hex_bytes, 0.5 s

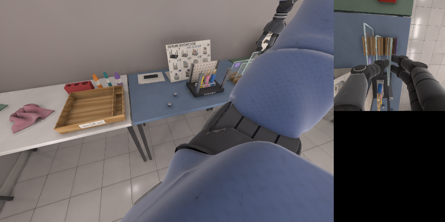R 661 315 829, 2 100 -6, 25 -7 -97, 0, tips 0 -10 176, 15 10 177, -15 10 178. Base. Head -47 48. Camera 593, 0 75 66, 100 0 0

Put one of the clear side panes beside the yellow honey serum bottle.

39B7E84B27FA7C4BC9FFF800800800800800800800800800800800800800800
